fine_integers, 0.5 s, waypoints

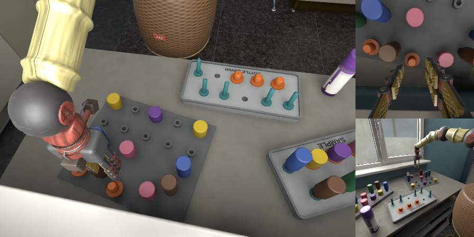R 838 147 161, -1 0 -100, -25 97 0, 43. Base. Camera 932 406 711, -46 -22 -86, -37 93 -4
83753,14668,16080,3973,-31106,-36,4329,0,0,0

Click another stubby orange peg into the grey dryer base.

85586,14169,14769,3748,-31234,54,4331,-15,19,1
